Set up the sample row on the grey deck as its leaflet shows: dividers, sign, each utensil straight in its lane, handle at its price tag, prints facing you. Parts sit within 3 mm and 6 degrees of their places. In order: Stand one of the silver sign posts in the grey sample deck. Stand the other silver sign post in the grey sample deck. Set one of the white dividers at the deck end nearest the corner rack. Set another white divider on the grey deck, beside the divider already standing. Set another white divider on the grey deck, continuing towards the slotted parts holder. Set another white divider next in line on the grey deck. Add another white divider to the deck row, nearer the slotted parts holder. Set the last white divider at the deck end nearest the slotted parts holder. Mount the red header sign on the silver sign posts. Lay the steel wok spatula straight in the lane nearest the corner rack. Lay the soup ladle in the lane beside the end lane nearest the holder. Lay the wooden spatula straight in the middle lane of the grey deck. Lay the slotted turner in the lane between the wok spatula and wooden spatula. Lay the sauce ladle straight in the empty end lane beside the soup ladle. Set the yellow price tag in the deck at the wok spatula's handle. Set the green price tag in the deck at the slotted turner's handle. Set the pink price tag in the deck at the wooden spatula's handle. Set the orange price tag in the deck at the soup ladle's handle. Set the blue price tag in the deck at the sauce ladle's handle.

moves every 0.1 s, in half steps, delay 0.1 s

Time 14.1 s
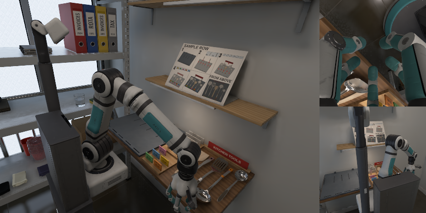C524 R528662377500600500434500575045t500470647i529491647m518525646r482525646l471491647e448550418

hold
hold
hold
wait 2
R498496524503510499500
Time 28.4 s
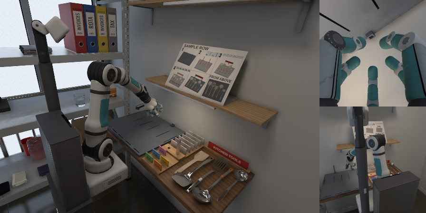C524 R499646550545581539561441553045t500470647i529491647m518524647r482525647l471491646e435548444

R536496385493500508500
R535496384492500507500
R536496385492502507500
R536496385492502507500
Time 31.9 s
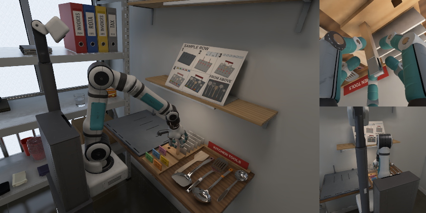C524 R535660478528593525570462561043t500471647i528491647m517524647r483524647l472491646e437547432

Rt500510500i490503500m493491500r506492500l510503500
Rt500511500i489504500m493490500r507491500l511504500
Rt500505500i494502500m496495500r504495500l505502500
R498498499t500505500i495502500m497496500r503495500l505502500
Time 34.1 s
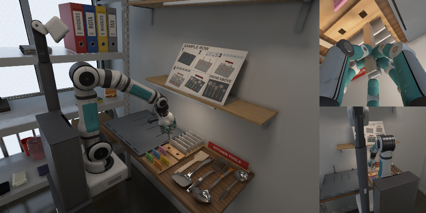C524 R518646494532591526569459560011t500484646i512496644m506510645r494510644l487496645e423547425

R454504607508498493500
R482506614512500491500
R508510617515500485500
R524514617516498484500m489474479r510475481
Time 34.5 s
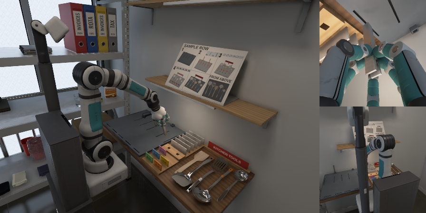C524 R512648521540586533565449556011t500484646i512496645m506510645r494510644l487496645e430547431

R531514613516498484500
R533512610518500485500
R532512607518500485500m490474480r509475482
R527514595512500486500
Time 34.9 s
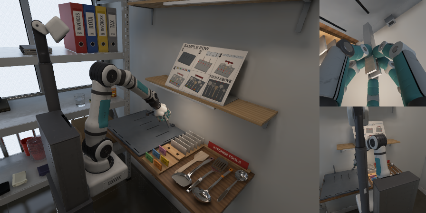C524 R518650543548578541559437551011t500484646i512496645m506510645r494510644l487496645e438548442

R522514579510500490500
R516514562
R513514546t500525482m491474481r508476483
R508508527501498498500
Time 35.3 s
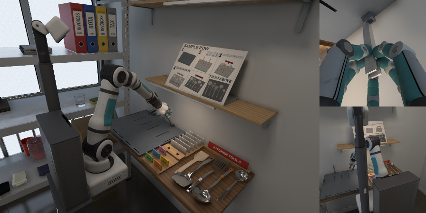C524 R522654561552573545555431547011t500484646i512496645m506510645r494510644l487496645e445554458

hold
hold
hold
hold
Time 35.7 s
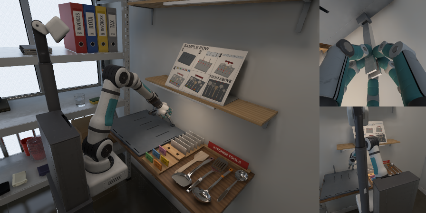C524 R522654562552572546554431548011t500484646i512496645m507510645r494510644l487496645e446554459

Rt500526481i472507478m492474481r507475483
R502498497
hold
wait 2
R506502501496500503500m493474481r506475483l530507476
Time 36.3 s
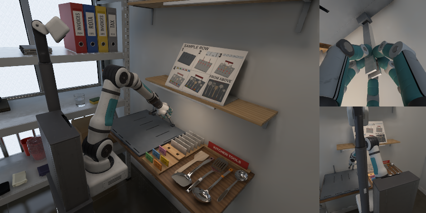C524 R523655562552572546554431548011t500484646i512496645m507510645r494510644l487496645e446554459

R510508506494500506500
R509512505
R504512500t500521486i477505484m491481486r508483488l523506483
Rt500508496i492502496m498492496r501493497l509502495
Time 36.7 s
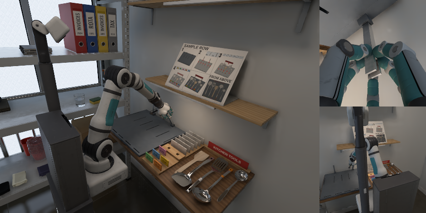C524 R524657563550575543556434549011t500484646i512496645m507510645r493510644l487495645e448556462

Rt500499500i500500501m501500500r499500500l500500501
R499498497i501500500l500500499
Rt500500499m501500499r499500499l500500499
Rt500500499i500500499m501500499r499500499l500500499
Rt500498499i502499499m502502500r498502500l498499500
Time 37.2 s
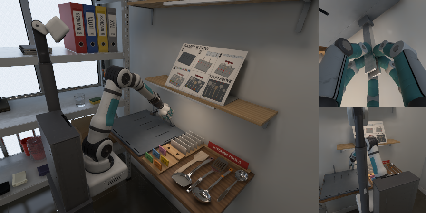C524 R524657563550575544556434549016t500481646i515495646m508512645r492512645l484495645e448556462

R499498497t500495500i506498500m505506501r495506501l495498500
Rt500495500i508497500m505506501r495506501l493498500
Rt500498500i506498501m504505501r496505501l495499501
R501496498i503499501r498502501
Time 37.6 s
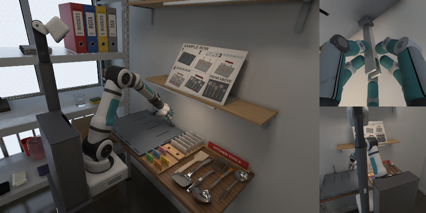C524 R524658563550575544556434549029t500476646i521493645m513518646r488518645l479493645e448556462

R506490501502500497500i501500501m501501501r499501501
R510484506506500494500t500499501i502499501m501502501r498502501l498499501
R514482508507500495500
R516482509506500494500t500498500i502499500m502502500r498502500l498499500
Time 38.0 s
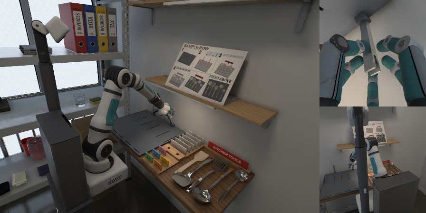C524 R526656564552572545554431548032t500476647i523493646m514519647r486519646l477493646e448556462

R517486511505500496500t500498500i502499500l498499500
R516490513505500496500r499501500
R517494511
R516496509502500497500
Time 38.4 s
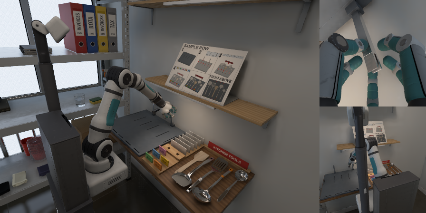C524 R530653568554569548552428545036t500474647i525492646m515521647r485521646l475492646e450557464

R512496507502500497500
R510496506504500497500
R510496506
R509496505
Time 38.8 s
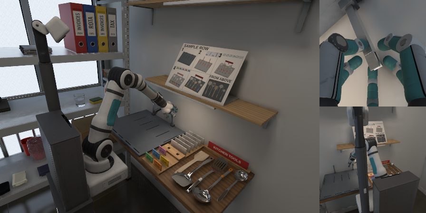C524 R532653570556567549551426544036t500474647i525492646m515521647r485521646l475492647e451558465

hold
R501498498
hold
hold
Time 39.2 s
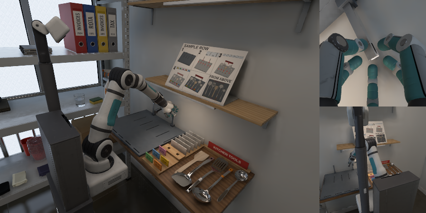C524 R533653571556567549551426544036t500474647i525492646m515521647r485521646l475492647e451559466

hold
hold
hold
hold
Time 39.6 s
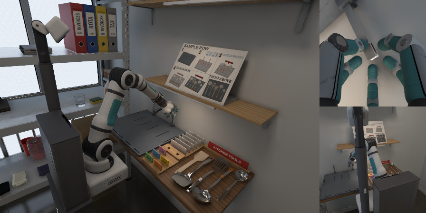C524 R533653571556567549551426544036t500474647i525492646m515521647r485521646l475492647e451559466

R492482489503500495500t500499500i501500500m501501500r499501500l499500500
R480468478506500494500t500496500i504499500m502503500r497504500l496499500
R456468455499500502500m502503500
R440478435491502509500
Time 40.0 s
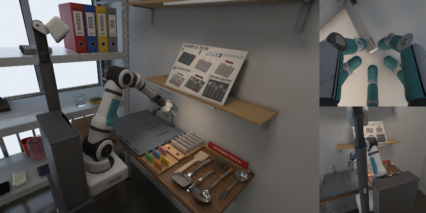C524 R530649568557565550549424543041t500471647i527491646m517523646r483523646l473491646e449556463

R442486415485502515500
R451496402481504517500
R462502396479504518500
R467506395477504517500
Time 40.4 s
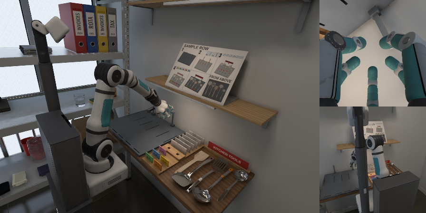C524 R517647546550577539558436551045t500470647i529491646m518524647r482525646l471491647e439549446

R471506397477504517500
R473504405480504516500
R479502427484504512500
R485502448489502508500
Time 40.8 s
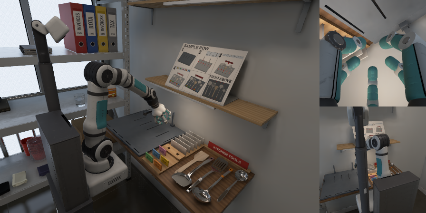C524 R512648528543586528565449556045t500470647i529491646m518524647r482525646l471491647e434547437

R492502473
R499500490
hold
R501498498499500502500
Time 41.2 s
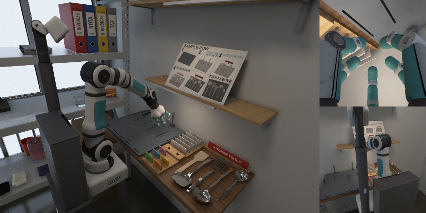C524 R510649523541588525566452558045t500470647i529491646m518524647r482525646l471491647e432547434

hold
hold
Rt500499500m501501500
Rt500491503i512496503m505507503r495507503l488496503
Rt500472506i538488505m516523506r484522506l462488505
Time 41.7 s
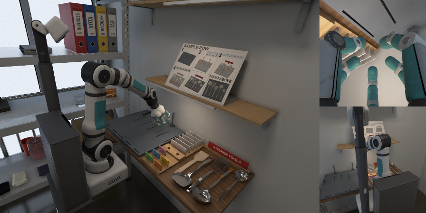C524 R510649523541588524566453558046t500469647i529490647m518525647r482525646l471490647e432547434

Rt500454502i563480495m527538502r476534503l437480495
Rt500455497i566478481m528539497r472539497l434478481
Ri545485480m520527494r480528494l455485480
Rt500484495i523493486r489515495
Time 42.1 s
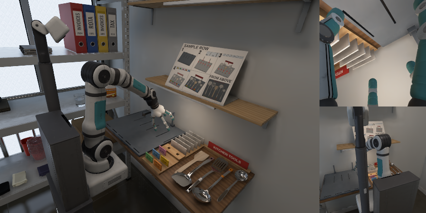C524 R510649523541588524566453558151t500416649i602466637m549568649r451567649l397466637e432547434

Rt500492498i510497492l490497492
hold
Rt500499500
R504502493499502502500t500505500m499498500r501498500
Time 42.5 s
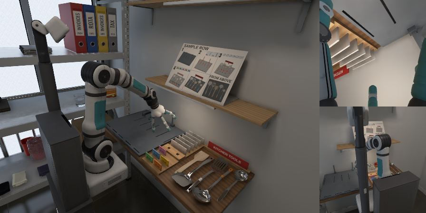C524 R510649523541588524566453558158t500408647i610464632m553572647r448572646l388464630e432547434

R511512481494502506500t500508500i503499497m497495500r503495500
R520526468488502509500t500510500m495493500r505493500
R532540454481502517500t500510500m494492500r506492500
R544550442476502523500t500509500m494492500r506492500
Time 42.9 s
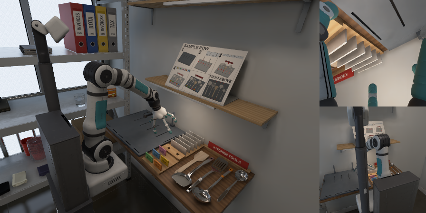C524 R514654517534593516571464561144t500420647i610464632m547565647r453564647l388464630e436548438

R553554433472504526500t500507500m494492500r506492500
R558550434475504520500t500505500m494492500r506491500
R561538440493500508500t500505500m493491500r507491500
R557524447509496496500t500506500m493491500r507491500
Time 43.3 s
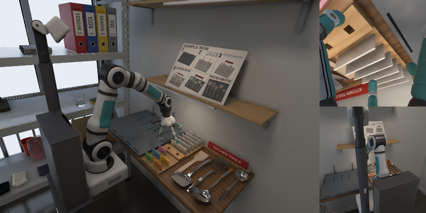C524 R525665505521598501575484564124t500428647i610464632m541556647r460555647l388464630e446550445

R546510459514496492500t500507500m493491500r507491500
R535504474511498492500t500508500m494491500r507491500
R521500487507500495500t500508500m494491500r507491500
Rt500509500m493491500r507491500
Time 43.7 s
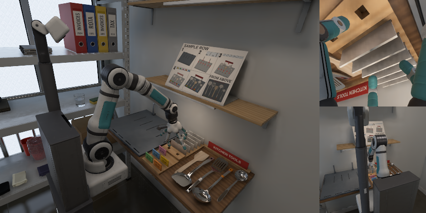C524 R534667498525596510573475564100t500437647i610464632m533545647r468544647l387464630e449551443

Rt500508500m493491500r507490500
Rt500508500m493490500r507490500
Rt500509500m493490500r507490500
Rt500510500m493490500r506491500
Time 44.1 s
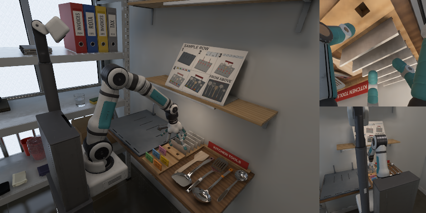C524 R535667498525596510573474563070t500449647i610464632m523532647r477531647l387464630e449550443

R497500498t500511500m493491500r506491500
Rt500511500m493491500r507491500
Rt500511500m493491500r507490500
Rt500511499m493490499r507490499
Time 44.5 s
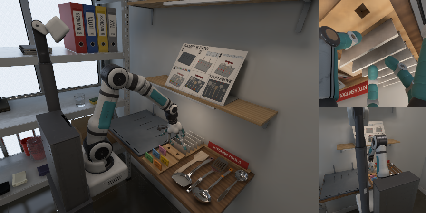C524 R534668498525596510573474563043t500463647i610464632m515521647r485521647l387464630e449550443

Rt500511499m496494499r504495499
Rt500511500m497495500r503496500
Rt500511500m498498500r501498500
Rt500504499m499498499
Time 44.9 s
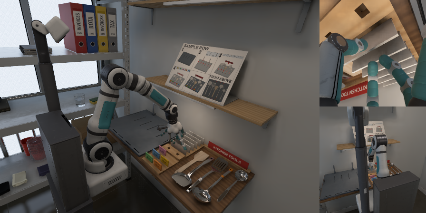C524 R534668498525596510573474563023t500477647i610464632m511515647r490514647l387464630e449550443

Rt500507496i501500499m495493496r505493496l501500501
Rt500502500i503499497m500499500r501500500l500500499
Rt500502502m501501501
Rt500501502
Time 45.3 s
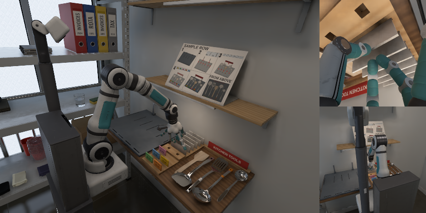C524 R534668498525596510573474563017t500481646i610464632m509512646r491513646l390464632e449550443

Rt500500501i504499496m501502501r498502501l496499496
Rt500501500r499500500l496499496
R498510499
R500528500
R500538500
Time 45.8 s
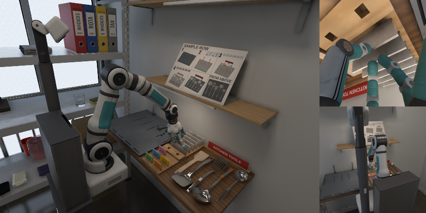C524 R534669498525596510573474563018t500483647i611464631m510514647r490514647l390465632e450551444

R501538498
R501524498
hold
hold
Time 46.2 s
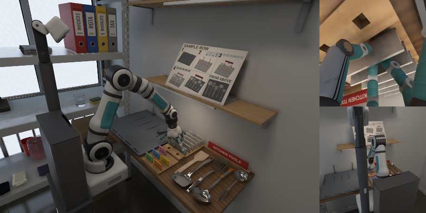C524 R535676498525596510573474563018t500483647i611464631m510514647r490514647l390465632e453552446

Rt500501500i502499498m499499500r501500500l497499497
Rt500504500m497496500r503497500
Rt500505500r503496500
Rt500505500m497495500r503496500
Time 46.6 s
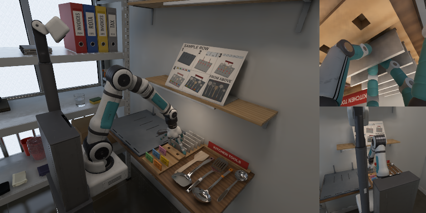C524 R534676498525596510573474563016t500484647i611464631m509513647r491513647l391465632e453552446

Rt500505500m497495500r503495500
Rt500505500m496495500r503495500
Rt500502500m495494502r504494501
Rt500504497m496496496r504496497
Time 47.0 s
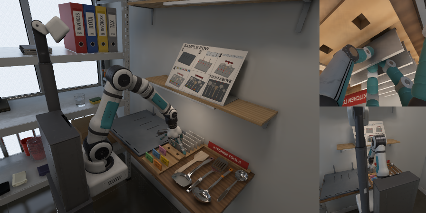C524 R535676498525596510573474563006t500490647i611464631m507508648r493509648l391465632e453552446

Rt500510493i499500501m493491491r507492492l499500499
Rt500516489i496501504m490488486r510488488l503501502
Rt500516490i493502506m490487488l505501504
Ri493502506l505501504
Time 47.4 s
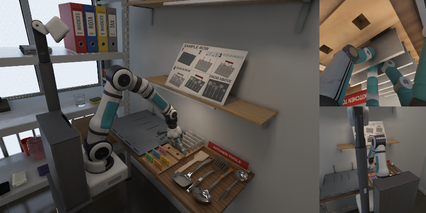C524 R534676498525596510573474563003t500492646i610464632m506507648r494508647l393466634e453552446

Ri494502505m490487490l503501502
Rt500514491i495502503l502501501
hold
Rr509487490l504501502
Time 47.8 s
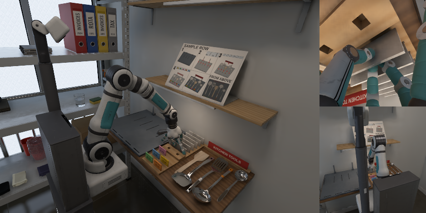C524 R534676498525596510573474563002t500492645i600468640m506507647r494508647l400468640e453552446

R496484495l506502503
R488466493i503499498l506502504
R465462506500494500500l506502503
R441470529499488502500
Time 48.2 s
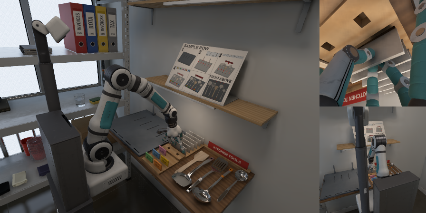C524 R533673498525596510573474563002t500492645i596469643m506507647r494508647l405469642e451551444

R423482556499482502500
R416492572497478501500m490488490l502501501
R415498579497476501500
R414498580498476503500
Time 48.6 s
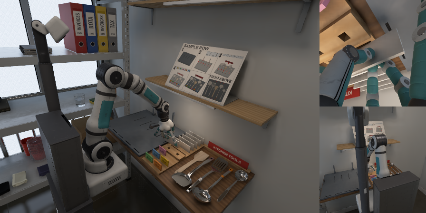C524 R516669511523596512563475574002t500492645i597469642m506507647r494508647l410471645e443549444

R414496580500476504500
R415496579499476502500
R417496580499476502500
R416496581500476504500
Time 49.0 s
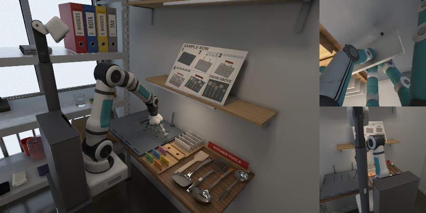C524 R497668529520597514549477584002t500492645i597469642m506507647r494508647l410471645e440550449

R418498582500476504500
R419498583499476502500
R424498588497470501500m491488491r510487490
R431498592497460501500
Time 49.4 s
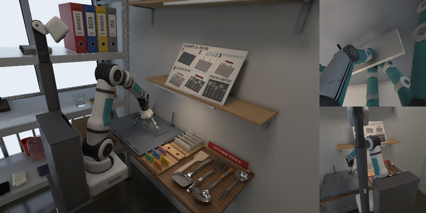C524 R482668545516597516536479591002t500492645i597469642m506507647r494507647l410471645e439552456

R438498596497454501500
R442498600496452500500
R444500601493452501500
R444500601495450502500
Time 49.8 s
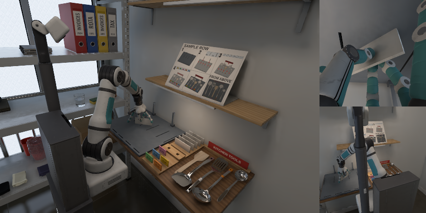C524 R467668566512598516505483598002t500492645i597468642m506507647r494508647l410471645e438557469

R444500601496450500500
R444500601497450498500
R444500601496452500500t500515491m491489492
R445500600496452500500
